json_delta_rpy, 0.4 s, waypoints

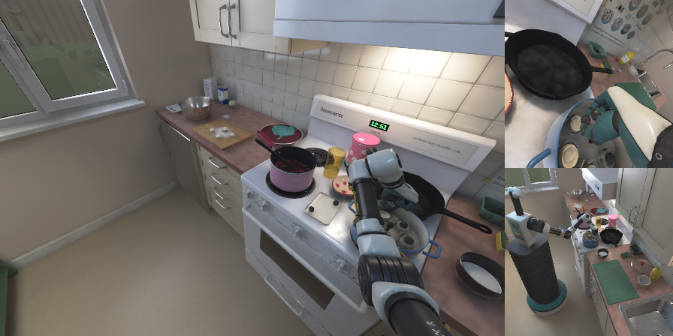R 553 -466 1033, -1 0 -100, 1 -100 0, 9, tips 15 30 124, 15 64 125, 6 43 68, -10 41 61, -22 41 55. Base. Head 2 38. Camera 79 -2 1564, 79 3 -62, 3 -100 0

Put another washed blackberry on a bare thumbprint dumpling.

{"arm": {"position": {"x": 0.0, "y": 0.0, "z": -30.0}, "rotation": {"roll": 0.1, "pitch": -0.3, "yaw": 0.4}, "grip": 0.07, "thumb": {"thumb_x": 0.0, "thumb_y": 1.0, "thumb_z": 0.0}, "index": {"index_x": 0.0, "index_y": -1.0, "index_z": 0.0}, "middle": {"middle_x": -0.1, "middle_y": 0.2, "middle_z": 0.1}, "ring": {"ring_x": -0.4, "ring_y": 0.5, "ring_z": 0.6}, "little": {"little_x": 0.4, "little_y": 0.0, "little_z": 0.0}}, "base": {"forward": 0.1, "left": 0.0, "turn_left": 0.0}}
